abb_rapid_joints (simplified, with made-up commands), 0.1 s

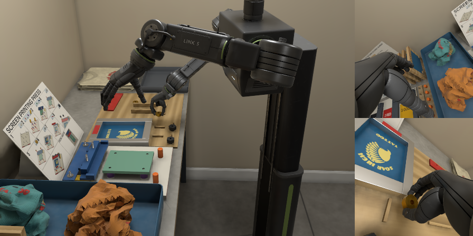R joints -34 60 -8 118 3 -58 84, 329 -401 79, 0 0 -100, 82 -57 0, 22, tips 13 21 104, 20 55 105, 5 56 105, -8 34 49, -18 34 44. L joints 144 65 -128 115 87 -67 49, 501 285 492, 0 0 -100, -100 0 0, 81, tips 13 10 103, 18 -89 104, 3 -90 105, -11 -90 102, -24 -88 86. Torso joints 923. Base. Camera 530 1240 962, -15 -86 -48, -98 18 -2
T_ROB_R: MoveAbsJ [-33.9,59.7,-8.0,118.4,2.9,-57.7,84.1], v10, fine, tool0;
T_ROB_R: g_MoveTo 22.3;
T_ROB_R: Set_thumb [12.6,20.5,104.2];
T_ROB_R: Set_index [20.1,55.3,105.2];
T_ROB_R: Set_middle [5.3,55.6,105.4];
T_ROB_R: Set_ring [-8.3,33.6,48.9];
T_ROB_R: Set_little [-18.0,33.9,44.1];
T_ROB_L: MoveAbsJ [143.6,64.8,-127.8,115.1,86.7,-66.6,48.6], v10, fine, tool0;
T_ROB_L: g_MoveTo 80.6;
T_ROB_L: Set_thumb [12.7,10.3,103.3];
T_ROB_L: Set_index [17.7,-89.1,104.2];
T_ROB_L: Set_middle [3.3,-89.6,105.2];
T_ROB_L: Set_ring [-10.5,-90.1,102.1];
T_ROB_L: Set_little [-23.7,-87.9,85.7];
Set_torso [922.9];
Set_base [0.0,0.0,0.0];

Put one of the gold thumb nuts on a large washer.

T_ROB_R: MoveAbsJ [-35.7,66.2,-1.6,124.0,11.1,-62.0,83.8], v300, fine, tool0;
T_ROB_R: g_MoveTo 7.4;
T_ROB_R: Set_thumb [13.7,35.5,100.2];
T_ROB_R: Set_index [19.1,48.6,103.1];
T_ROB_R: Set_middle [5.3,49.1,103.3];
T_ROB_R: Set_ring [-8.3,34.4,48.1];
T_ROB_R: Set_little [-17.8,34.4,43.1];
T_ROB_L: MoveAbsJ [143.7,64.9,-127.8,115.2,86.7,-66.7,48.6], v10, fine, tool0;
Set_base [0.0,-0.1,0.0];
